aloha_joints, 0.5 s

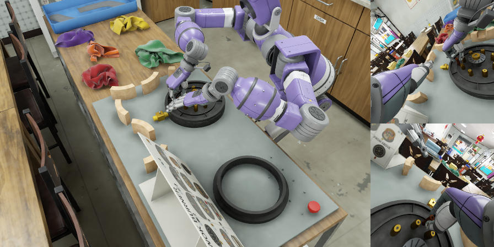R joints 130 15 -87 106 59 -84 77, 519 88 92, 0 0 -100, 96 27 0, 9, tips 15 30 124, 15 62 125, 7 45 63, -11 43 56. L joints 125 78 -66 115 97 -74 5, 489 278 168, 0 0 -100, -83 56 0, 30, tips 55 -104 74, 27 -144 97, 5 -154 102, -18 -145 97. Torso joints 259. Base. Camera 679 1052 967, -13 -68 -73, -97 23 -4
[2.185, 1.366, -1.146, 2.010, 1.693, -1.295, 0.083, 0.31, 0.055, -0.104, 0.074, 0.027, -0.144, 0.097, 0.005, -0.154, 0.102, -0.018, -0.145, 0.097, 2.276, 0.254, -1.511, 1.856, 1.029, -1.473, 1.342, 0.09, 0.015, 0.030, 0.124, 0.015, 0.062, 0.125, 0.007, 0.045, 0.063, -0.011, 0.043, 0.056, 0.259, 0.000, 0.000, 0.000]

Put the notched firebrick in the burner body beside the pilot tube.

[2.185, 1.366, -1.146, 2.010, 1.692, -1.295, 0.083, 0.31, 0.055, -0.104, 0.074, 0.027, -0.144, 0.097, 0.005, -0.153, 0.102, -0.018, -0.144, 0.098, 2.329, 0.248, -1.447, 1.833, 1.101, -1.520, 1.302, 0.15, 0.016, 0.026, 0.124, 0.015, 0.067, 0.125, 0.006, 0.044, 0.071, -0.010, 0.041, 0.066, 0.259, 0.000, 0.000, 0.000]
